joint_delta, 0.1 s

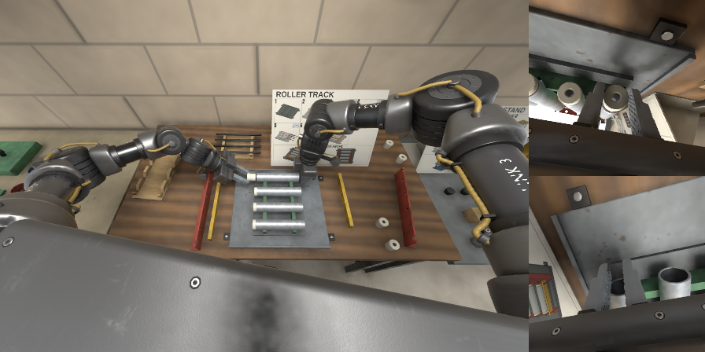R joints 90 4 -119 83 -61 3 70, 524 -63 49, 0 0 -100, -98 -17 0, 16. L joints 48 47 -68 103 -48 -1 49, 485 154 55, 12 -70 -71, 99 17 0, 31. Torso joints 820. Base. Head 10 57. Camera 119 13 662, 53 10 -84, 18 -98 0

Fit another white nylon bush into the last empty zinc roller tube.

R499495501496499500502500 L501492499500500493504470 B500500500
